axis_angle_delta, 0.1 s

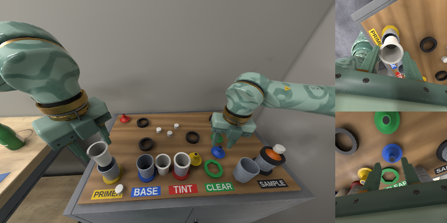R 416 -214 78, 0 0 -100, -25 -97 0, 41. L 361 170 167, 0 0 -100, 77 -64 0, 48. Base. Camera 180 -5 418, 79 -4 -62, -6 -100 0

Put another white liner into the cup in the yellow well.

right position: 0.1 -0.3 -0.3; rotation: -0.06 -1.00 0.00 0.5; gripper: 3.8
left position: -0.2 -0.1 -0.3; rotation: -0.43 0.90 0.09 0.2; gripper: 4.6
base: 0.0 0.0 0.0
